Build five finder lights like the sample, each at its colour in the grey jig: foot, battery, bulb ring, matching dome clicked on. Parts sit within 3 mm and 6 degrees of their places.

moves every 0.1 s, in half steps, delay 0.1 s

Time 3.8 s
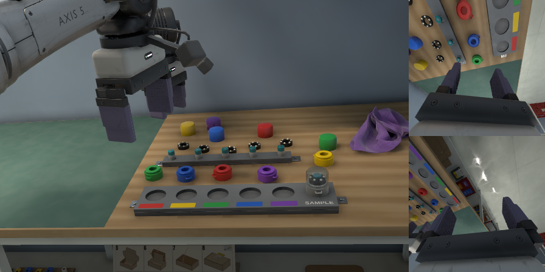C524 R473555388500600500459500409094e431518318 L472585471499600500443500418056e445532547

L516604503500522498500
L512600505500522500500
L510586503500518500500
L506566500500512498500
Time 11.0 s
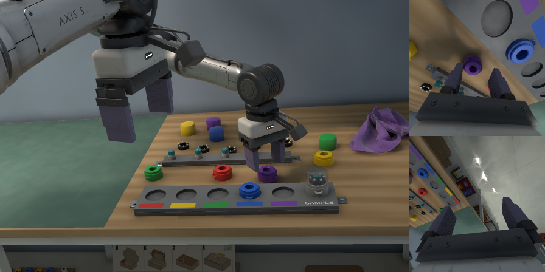C524 R473555388500600500459500409094e431518318 L522616461500600500410500457054e462556514

L502514502
L500508498
hold
L500500500
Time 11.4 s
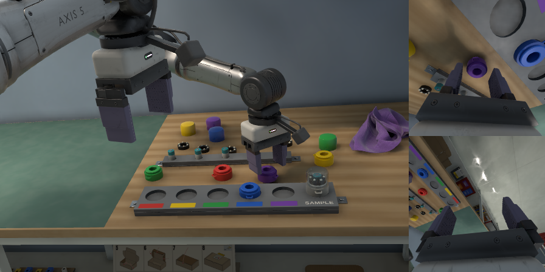C524 R473555388500600500459500409094e431518318 L523618462500600500410500456054e462556514

hold
L498506502
L496520502500502500500
L496526502
L498522500
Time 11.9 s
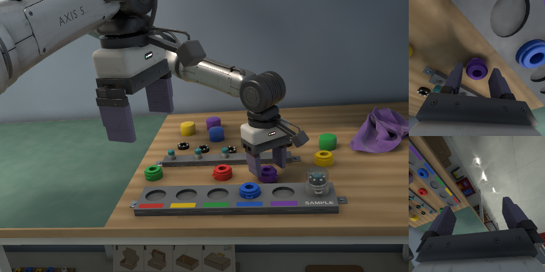C524 R473555388500600500459500409094e431518318 L523621462500600500410500457054e462557514

L500512500
hold
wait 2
L502500500500500500485
hold
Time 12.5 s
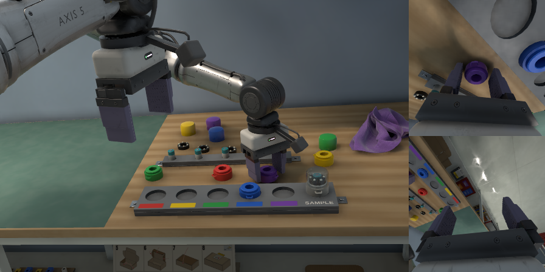C524 R473555388500600500459500409094e431518318 L522623462500600500410500457054e461558513

L500500500
hold
hold
hold
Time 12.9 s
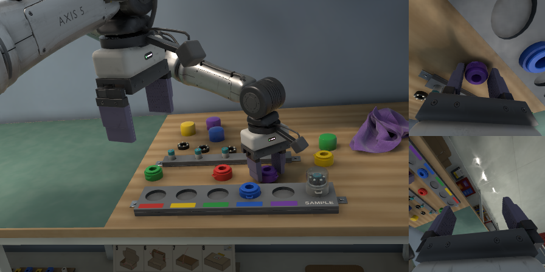C524 R473555388500600500459500409094e431518318 L523623462500600500410500457044e461558513

hold
hold
L500490498500508500500
L502472492500524500500
L507456476500544500500
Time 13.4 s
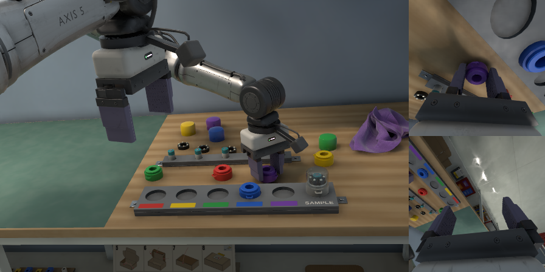C524 R473555388500600500459500409094e431518318 L522622462500600500409500458042e461558513

L513448453500562500500
L516454431500574500500
L517468417500578500500
L514484421500570500500
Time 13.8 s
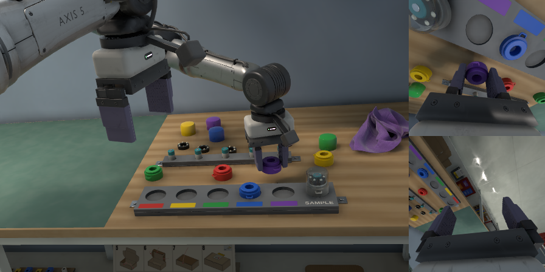C524 R473555388500600500459500409094e431518318 L525612451500600500400500506042e469554506

L514500433500556500500
L511512455500538500500
L505518478
L500514496
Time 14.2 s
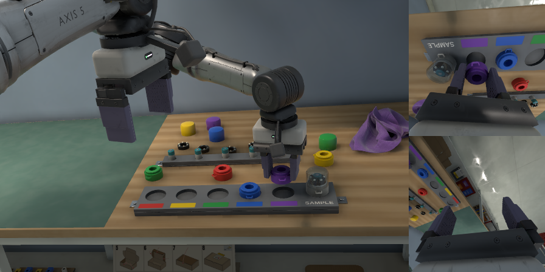C524 R473555388500600500459500409094e431518318 L528612439500600500409500541042e472554497

hold
L500502502500500500500
hold
hold
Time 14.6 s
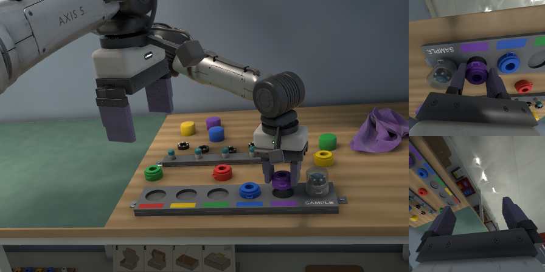C524 R473555388500600500459500409094e431518318 L528614439500600500409500541042e472555497

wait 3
L500512500
L500526502
L500530502
L500522500
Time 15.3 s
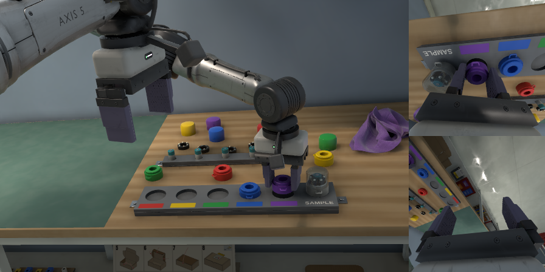C524 R473555388500600500459500409094e431518318 L528618439500600500409500541042e471556496

L500516500
L500512500
hold
hold
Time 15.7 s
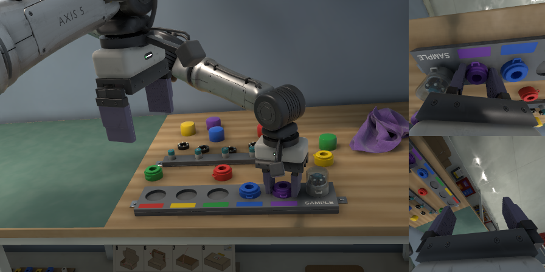C524 R473555388500600500459500409094e431518318 L528621439500600500409500541042e471557495

hold
L500500500500500500512
hold
hold
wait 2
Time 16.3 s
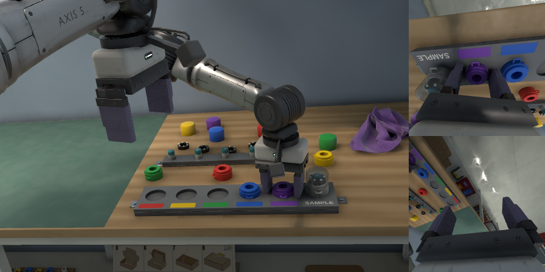C524 R473555388500600500459500409094e431518318 L528621439500600500409500541054e471557495

hold
L498490502500502500500
L496472504500504500500
L485464517500512500500
L464468538500522500500
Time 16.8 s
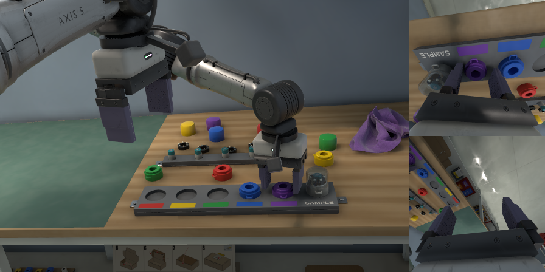C524 R473555388500600500459500409094e431518318 L526616440500600500411500545054e471555499

L445480555500530500500
L439492561500534500500
L439498561500536500500
L439500559500534500500
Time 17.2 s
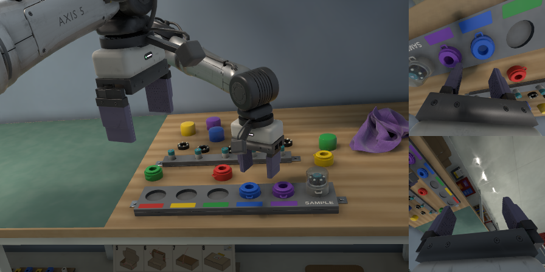C524 R473555388500600500459500409094e431518318 L516613451501600500421500562054e467552511

L439502561500534502500
L439502561500534502500
L443506555500530502500
L453516545500524500500
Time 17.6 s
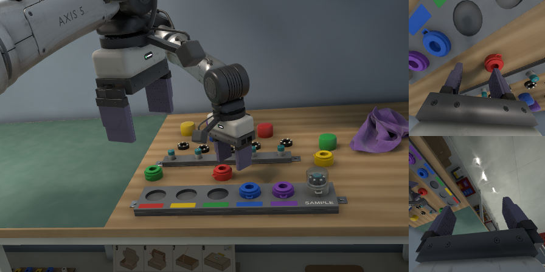C524 R473555388500600500459500409094e431518318 L502614465500600500441500581054e458545530

L468522530500516500500
L487522513500508500500
L498516504
hold
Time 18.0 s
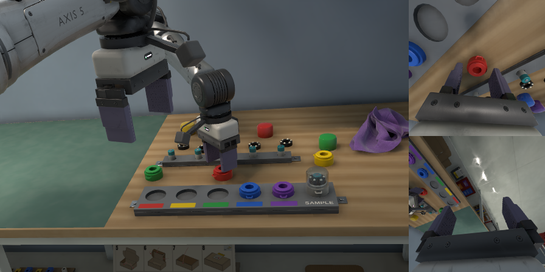C524 R473555388500600500459500409094e431518318 L498618469500600500448500585054e456544533

hold
hold
L500514500
L500526502500502500500
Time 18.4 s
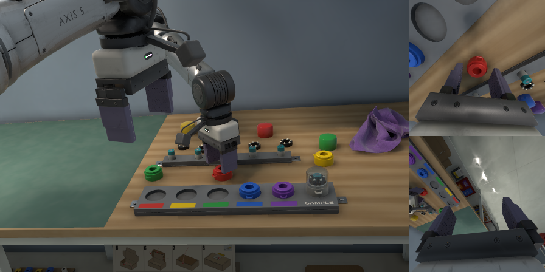C524 R473555388500600500459500409094e431518318 L498619469500600500447500585054e455544533

L500526502
L500516500
L500508500
hold
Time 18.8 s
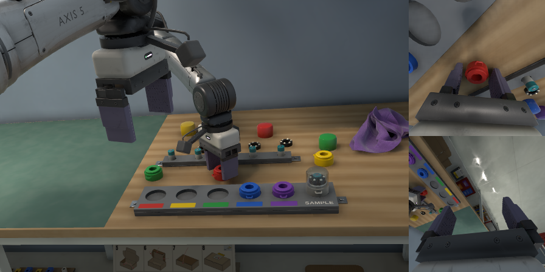C524 R473555388500600500459500409094e431518318 L497623469500600500448500586054e455546532

hold
hold
L502500500500500500484
hold
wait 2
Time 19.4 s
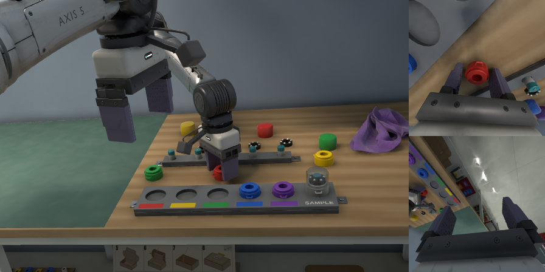C524 R473555388500600500459500409094e431518318 L498623469500600500448500586054e455546532

hold
hold
hold
hold
L496490498500494500500
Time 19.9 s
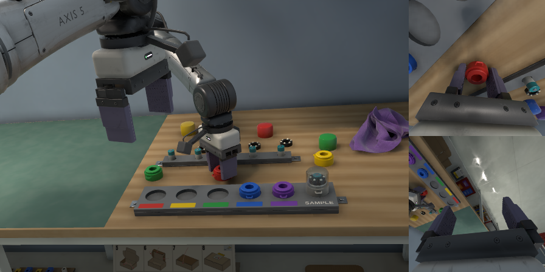C524 R473555388500600500459500409094e431518318 L498623469500600500448500586043e455546532

L488474495500482500500
L471460484500466500500
L444452471500452500500
L420456456500444500500
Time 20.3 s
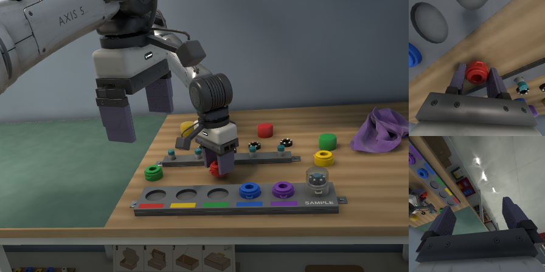C524 R473555388500600500459500409094e431518318 L493617467501600500434500575043e454544534

L405468449500442502500
L399480446500440502500
L397490446500440502500
L409500451500446500500
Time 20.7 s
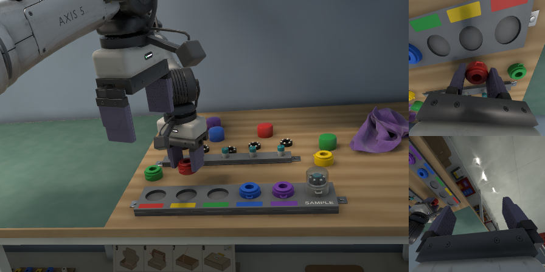C524 R473555388500600500459500409094e431518318 L476611458501600500411500546043e451548534

L428508460500456500500
L457514476500472500500
L482518491500488502500
L498516500
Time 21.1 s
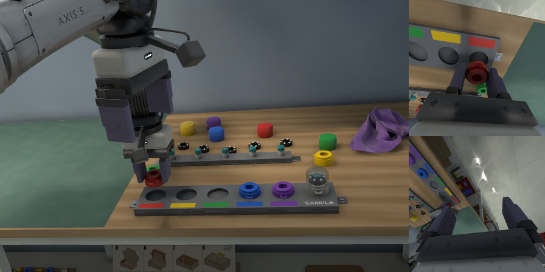C524 R473555388500600500459500409094e431518318 L461612449501600500401501516043e447557529

hold
hold
hold
hold
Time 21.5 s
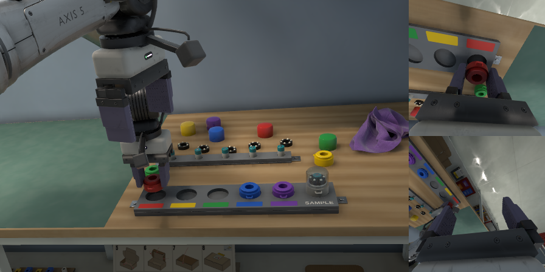C524 R473555388500600500459500409094e431518318 L460614449500600500401500515043e447558529

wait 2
L500514496
L500526494
L498528496
L498522500
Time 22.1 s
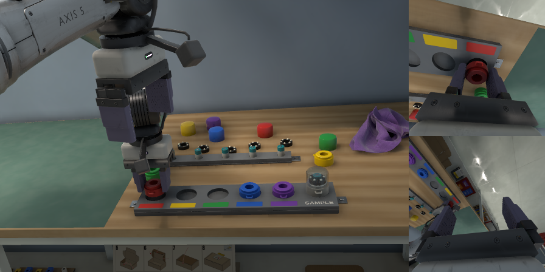C524 R473555388500600500459500409094e431518318 L461617449500600500401500515043e446559528

L500516502
L502510500
L500506498
hold
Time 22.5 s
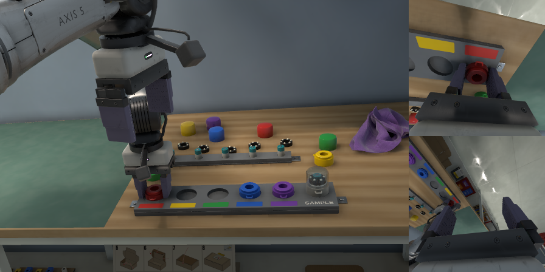C524 R473555388500600500459500409094e431518318 L461620449500600500401500515043e445561528

hold
hold
hold
L500500500500500500511
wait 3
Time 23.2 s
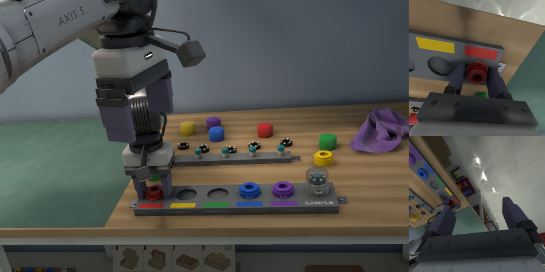C524 R473555388500600500459500409094e431518318 L460620449500600500401500515051e445561528

L500500500
hold
L500490502
L500474506500502500500
L496468530500510500500
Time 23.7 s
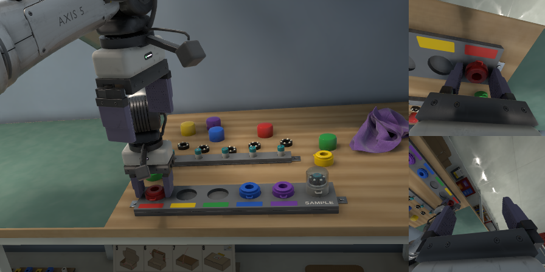C524 R473555388500600500459500409094e431518318 L460618449500600500401500515054e446559528

L490476568500518500500
L487486595500524500500
L484494603500526500500
L487502591500524500500
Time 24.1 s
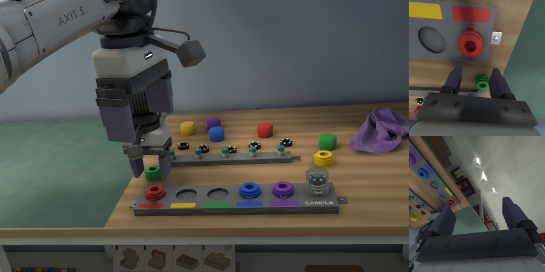C524 R473555388500600500459500409094e431518318 L458614466500600500405500531054e444543542

L488510573500520500500
L491514548500514500500
L497516522
L500514504
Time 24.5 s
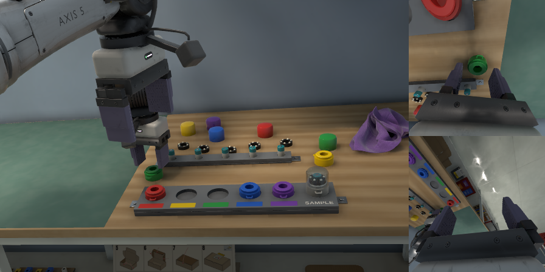C524 R473555388500600500459500409094e431518318 L456617477500600500409500541054e442534548

L500508498
hold
hold
L500514498
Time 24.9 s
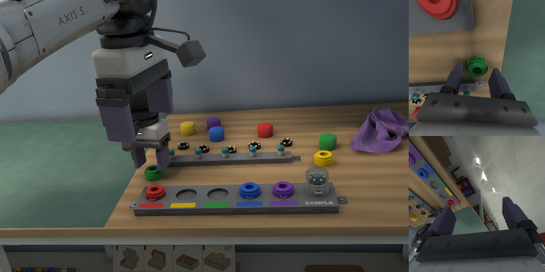C524 R473555388500600500459500409094e431518318 L456618477500600500409500540054e442534548

L498526496
L498526498
L498516500
L500508502
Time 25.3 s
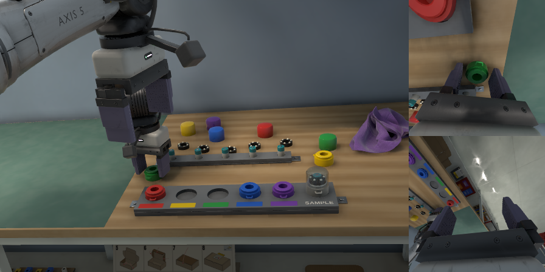C524 R473555388500600500459500409094e431518318 L456622477500600500409500540054e441537547

hold
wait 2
L500500500500500500485
hold
hold
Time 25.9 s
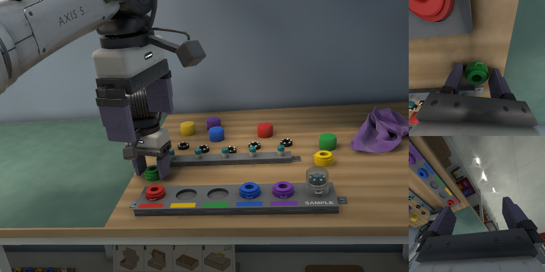C524 R473555388500600500459500409094e431518318 L456623477500600500409500540054e441538547

hold
hold
hold
L504490496500498500500
L508474492500496500500
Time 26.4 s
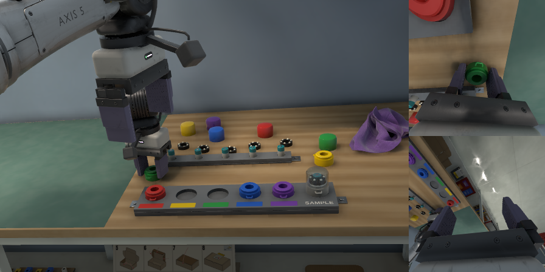C524 R473555388500600500459500409094e431518318 L456623477500600500409500540043e441538547

L525460477500492500500
L548452459500488500500
L567456442500486500500
L576468434500486500500
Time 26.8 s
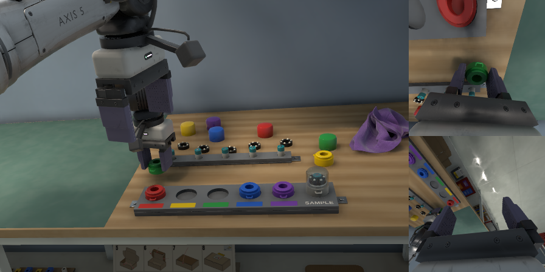C524 R473556388500600500459500409094e431518318 L461616472500600500406500535043e444538545

L578480430500486500500
L578490430500486500500
L578494430500486500500
L578498432500486500500
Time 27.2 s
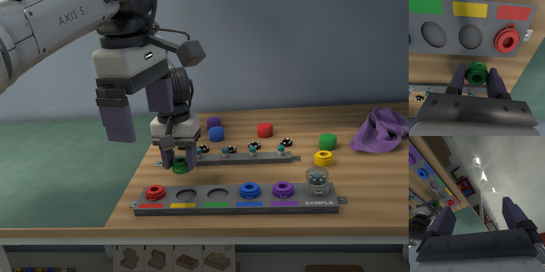C524 R473555388500600500459500409094e431518318 L479611456500600500403500524043e453551530

L572502438500486498500
L557508449500488498500
L536514468
L515518487500498500500
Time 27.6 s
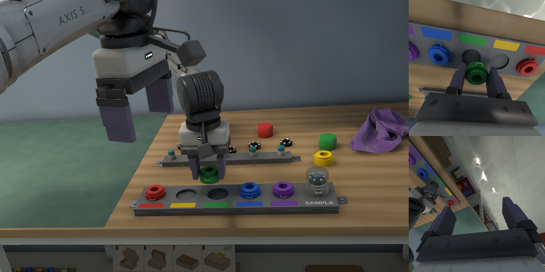C524 R473555388500600500459500409094e431518318 L492611445500600500401500516043e458557519

L502516498
hold
hold
hold
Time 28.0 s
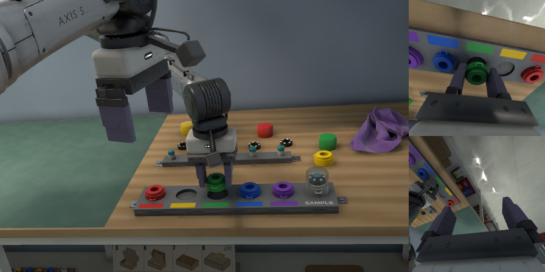C524 R473555388500600500459500409094e431518318 L494614443500600500401500515043e459558516

hold
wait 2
L502512502
L502526504
L500528502
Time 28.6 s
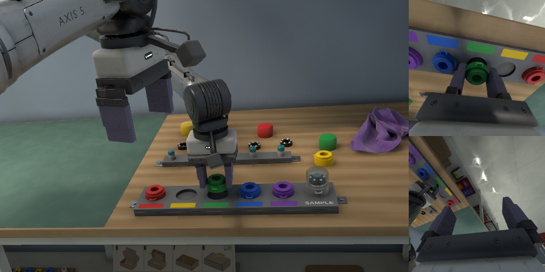C524 R473555388500600500459500409094e431518318 L494616444500600500401500515043e458559516

L498522500
L500516498
L502512500
L500506500
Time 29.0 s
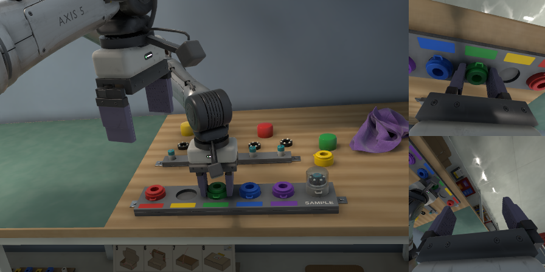C524 R473555388500600500459500409094e431518318 L494620444500600500401500515043e457560515

hold
hold
L500500500
L500500500500500500511
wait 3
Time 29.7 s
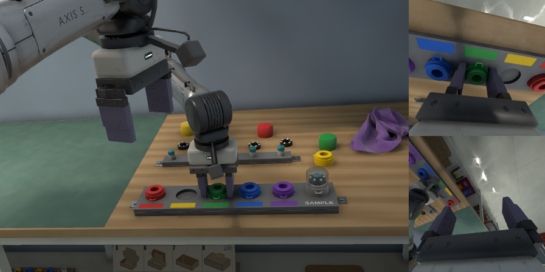C524 R473555388500600500459500409094e431518318 L494621444500600500401500515046e457560515

hold
hold
L500498500
L502482502
L506464508
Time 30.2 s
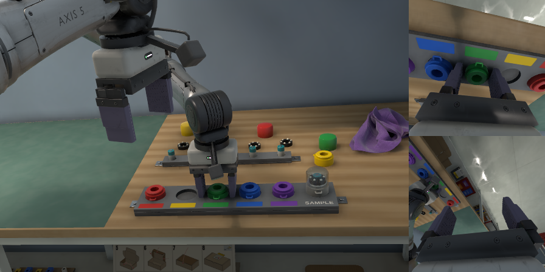C524 R473555388500600500459500409094e431518318 L494620444500600500401500515054e458560515

L520456535
L535460564
L545474583
L549488587
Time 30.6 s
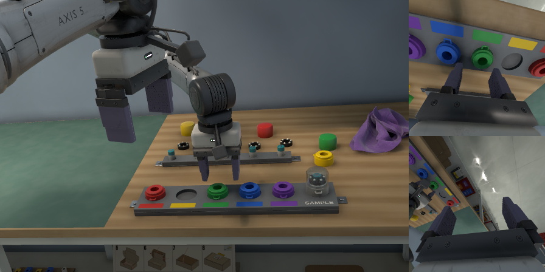C524 R473555388500600500459500409094e431518318 L498613450500600500401500515054e458555521

L547498585
L547500587
L549500589
L549500585
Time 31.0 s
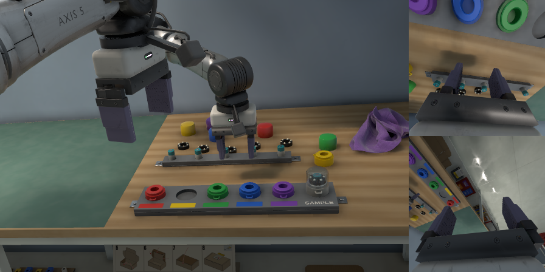C524 R473555388500600500459500409094e431518318 L508611469500600500401500515054e457547530

L540504570
L529512554
L514518529
L505518510
